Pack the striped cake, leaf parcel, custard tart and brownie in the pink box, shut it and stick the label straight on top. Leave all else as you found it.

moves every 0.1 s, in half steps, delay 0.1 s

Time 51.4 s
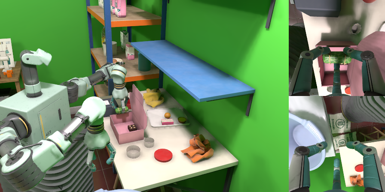C526 R456660439500600500534500594058t500463646i532518647m468518646e414620386 L466680578502599513562489577043t500528646i525485646m473484647e442641636

L511510472504504500500e542502468
L504506488502502501500e517498486
Le508498493
hold
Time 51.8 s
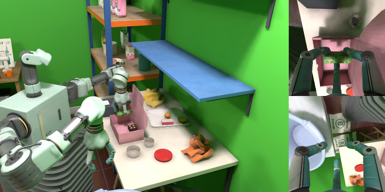C526 R456660439500600500534500594058t500463646i532518647m468518646e414620386 L469682573501599516564487576043t500528646i525485646m473484647e452641630

hold
hold
L496510498
L498526499
L498554499
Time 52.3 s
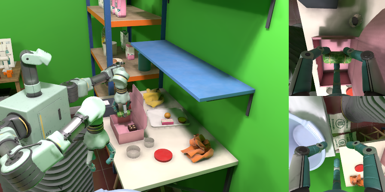C526 R456660439500600500534500594058t500463646i532518647m468518646e414620386 L469682573501599516564487576043t500528646i525485646m473484647e452641630

L497572501
L496580500
L496572500t500498499i496499500m509506497
L496552498
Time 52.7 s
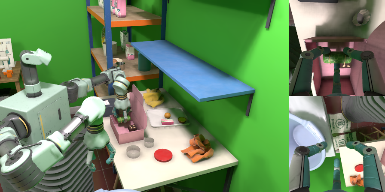C526 R456660439500600500534500594058t500463646i532518647m468518646e414620386 L469693573501599516564487576043t500528646i525485646m473484647e450645631

L498532499503500499500i497500500m507505498
Lt500499500i499500499m502501499
L498504499t500501500i501500499m499499500
L496498498500500500500t500502500i502498500m498499500
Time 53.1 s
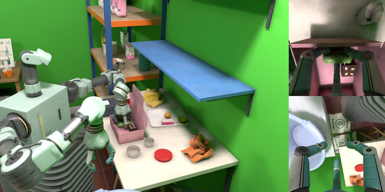C526 R456660439500600500534500594058t500463646i532518647m468518646e414620386 L469701573502599517564486576043t500528646i525486646m473484647e450648631

L496498498t500503500i503497500m498498500
Lt500504500i504497500m497498500
Lt500505500i505497500m497498499
Lt500504500i503498500m498499499
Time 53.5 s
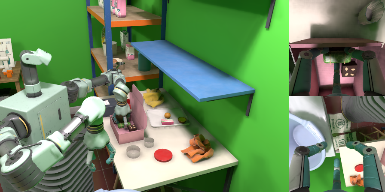C526 R456660439500600500534500594058t500463646i532518647m468518646e414620386 L469701573501599517564486576050t500532646i528484646m470482647e450648631

Lt500503500
hold
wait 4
L498492499
L498486499
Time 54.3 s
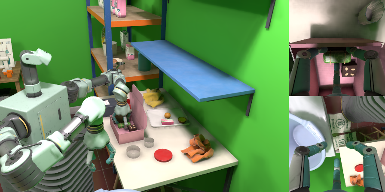C526 R456660439500600500534500594058t500463646i532518647m468518646e414620386 L469701573501599517564486576057t500536646i531482646m468481647e450648631

L498470499
L496456500
L495434502498500499500
L489420503497500501500
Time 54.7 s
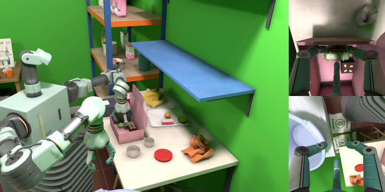C526 R456660439500600500534500594058t500463646i532518647m468518646e414620386 L469697573501599517564486576057t500536646i531482646m468481647e450647631

L477406513495498502500
L463404526489494503500
L447414549484492505500
L437430571477490506500t500503500i503499500m498499500
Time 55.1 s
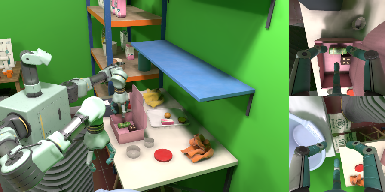C526 R456660439500600500534500594058t500463646i532518647m468518646e414620386 L465681576500599513562490577057t500536646i531482646m468481647e448641633

L443450599474492506500
L459466619471494503500e312496567
L487482634470498500500
L514494639472502497500
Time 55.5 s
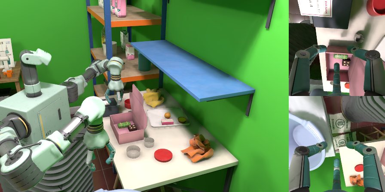C526 R456660439500600500534500594058t500463646i532518647m468518646e414620386 L457673592497600497559504581062t500539646i534481646m466480647e422638645

L543506632476506494500
L565518616481510490500
L586530580485512490500e516508500
L602542546491512488500
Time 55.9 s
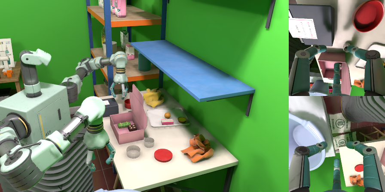C526 R456660439500600500534500594058t500463646i532518647m468518646e414621386 L464674614500598481562514577062t500539646i534481646m466480647e402638648

L616552503496514491500
L624556471500514491500
L628554444506514492500
L629548429511514492500
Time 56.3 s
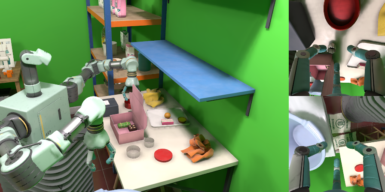C526 R456660439500600500534500594058t500463646i532518647m468518646e414620386 L481682616503597477568515572062t500539646i534481646m466480647e413640647

L629538420514514494500
L630526415516514495500
L630510413519514494500
Re502500501 L628500414521514495500e644502409
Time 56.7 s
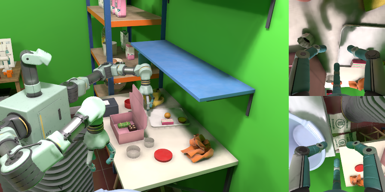C526 R456660439500600500534500594058t500463646i532518647m468518646e414620386 L507690602504599485575507566062t500539646i534481646m466480647e436641639

L621492418521512495500e634492399
L610492425521512495500
L592498438518510496500
L571508452515508497500
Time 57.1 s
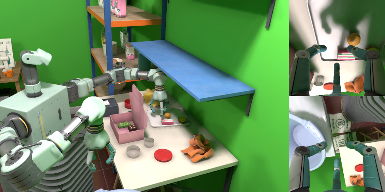C526 R456660439500600500534500594058t500463646i532518647m468518646e414620386 L528690589506600497580498561062t500539646i534481646m466480647e459641624

L547520468510504498500
L526528482
L509528491504502497500
L502522496
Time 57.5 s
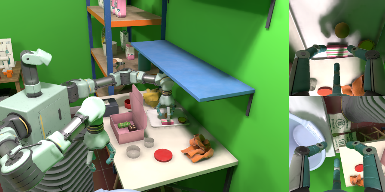C526 R456660439500600500534500594058t500463646i532518647m468518646e414620386 L536694584506600502581494558062t500539646i534481646m466480647e468641613

L498510499501500498500
hold
L496498498
hold
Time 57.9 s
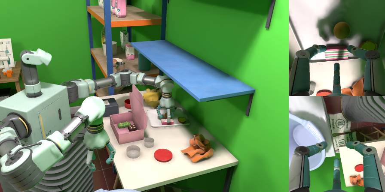C526 R456660439500600500534500594058t500463646i532518647m468518646e414620386 L536696584507600503581493558062t500539646i534481646m466480647e469643613

hold
L496502498
L496510498500498500500
L496518500
L496520500500496500500t500496500i497501500m503502500
L496516500t500488500i490505500m510506500
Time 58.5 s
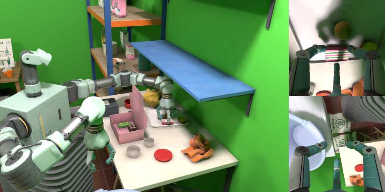C526 R456660439500600500534500594058t500463646i532518647m468518646e414620386 L536698583506600503581493559062t500539646i534481646m466480647e469644613

L496510498m510506500
Lt500490500i490505500m509506500
Lt500499499i499500499m504503498
Lt500499498i498500498m505503497
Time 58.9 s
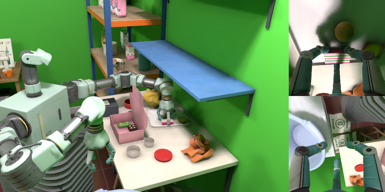C526 R456660439500600500534500594058t500463646i532518647m468518646e414620386 L536701583506600503580493560048t500531647i528485647m471483647e469645613

Lm506503497
L498498499i498499499
Lm505503499
hold
Li497499500m504503499
L498492499
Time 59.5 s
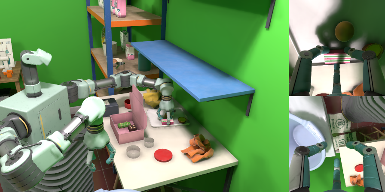C526 R456660439500600500534500594058t500463646i532518647m468518646e414620386 L536701583506600503580493560046t500530646i527485645m473484646e469645613

L498486499
L497474501498502499500i498499500
L492462502t500497500i497500500m506504499
L484450509496506500500
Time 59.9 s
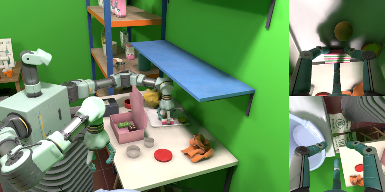C526 R456660439500600500534500594058t500463646i532518647m468518646e414620386 L536699584506600502580494559046t500530646i527485646m472484646e469644613

L472446519491512500500
L452452538485522499500i496500499m506504498
L429462555479532498500
L406472574471542496500
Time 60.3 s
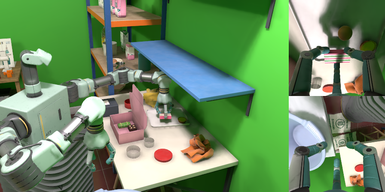C526 R456660439500600500534500594058t500463646i532518647m468518646e414620386 L531691587507600496585496553045t500529646i526485646m473484647e465641618

L388478585467552494500
L375480589465560488500
L370480587470564484500
L364474579474568477500
